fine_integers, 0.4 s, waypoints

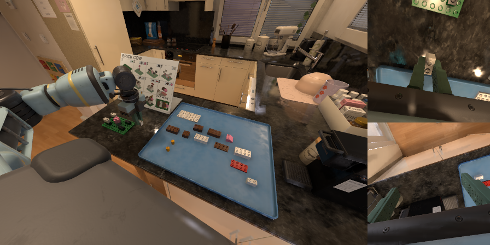R 289 -286 1168, 0 0 -100, 0 100 0, 110. L 417 439 996, 0 -1 -100, 100 8 0, 14. Base. Head 30 43. Camera 149 41 1387, 64 36 -68, 49 -87 0
28872,-28567,116814,4,31400,12,11000,41698,43895,99570,21302,23068,-83,1430,0,0,0,5177,7498

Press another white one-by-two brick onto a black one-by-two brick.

28886,-28564,116815,5,31402,0,11000,42500,53802,98795,21317,23069,-2,730,-4,6,1,5173,7499
